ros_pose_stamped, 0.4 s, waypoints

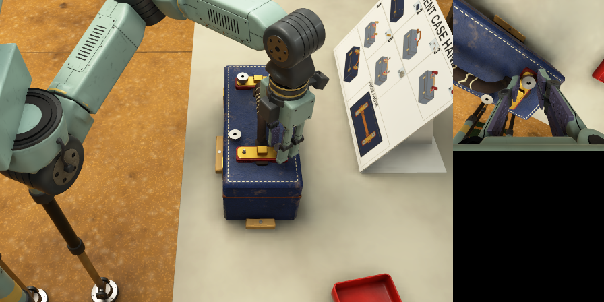R 659 15 965, 0 0 -100, 49 -87 0, 30. Base. Camera 521 -525 1639, 4 62 -78, 100 -8 -1
pose: {position: {x: 0.6591, y: 0.0150, z: 0.9649}, orientation: {x: 0.967, y: 0.254, z: 0.000, w: 0.002}}
gripper: {position: 0.0298}
base: {forward: 0.0000, left: 0.0000, turn_left: 0.000}

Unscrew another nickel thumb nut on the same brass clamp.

pose: {position: {x: 0.6589, y: 0.0152, z: 0.9648}, orientation: {x: 0.997, y: -0.083, z: -0.001, w: 0.001}}
gripper: {position: 0.0178}
base: {forward: -0.0001, left: 0.0000, turn_left: 0.000}
